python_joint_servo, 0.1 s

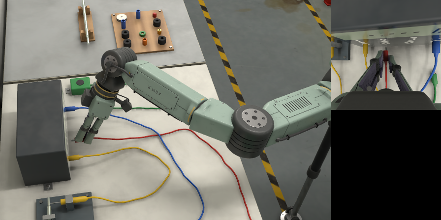R joints -33 98 88 78 108 83 133, 926 -30 842, 43 17 -89, 4 -98 -17, 13. Torso joints 560. Base. Camera 861 846 1876, -12 -67 -73, -99 14 3
arm.servo_j([-0.568, 1.709, 1.528, 1.361, 1.890, 1.455, 2.328])
arm.gripper.move(0.013)
torso.move(0.560)
base.move(0.000, 0.000, 0.000)

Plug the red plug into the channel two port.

arm.servo_j([-0.556, 1.708, 1.530, 1.334, 1.890, 1.448, 2.342])
arm.gripper.move(0.000)
